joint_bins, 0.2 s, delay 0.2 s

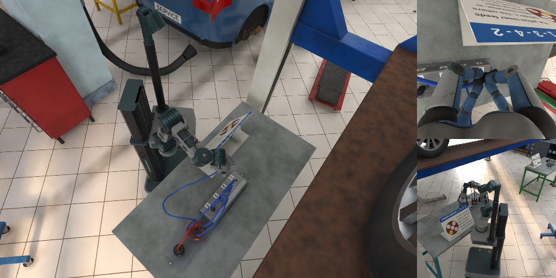R joints 100 -55 11 99 -54 65 -4, 366 -279 219, 19 30 -94, 96 13 24, 11, tips 0 -23 155, 10 0 149, 0 8 149, -23 0 156. Torso joints 585. Base. Camera 264 -809 1363, 1 52 -86, 100 6 4

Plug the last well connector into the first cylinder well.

134 91 136 115 205 142 79 0 128 128 128 128 128 128 128 128 128 128 128 128 128 128 128 128
